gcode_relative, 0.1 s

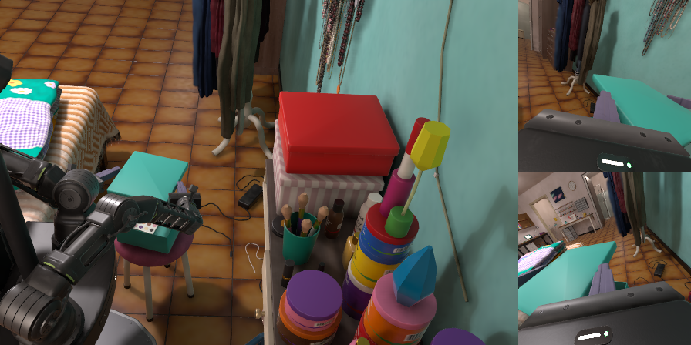R 322 502 751, -23 94 -25, 97 20 -13, 0. L 75 570 751, 65 75 -14, 76 -65 7, 0. Camera 487 -825 1982, 7 75 -65, 100 -2 8

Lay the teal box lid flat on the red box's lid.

T1 G91 G1 X-0.8 Y-0.6 Z8.8 A0.0 B0.0 C0.0 S0.2
T2 G91 G1 X-0.7 Y0.2 Z8.7
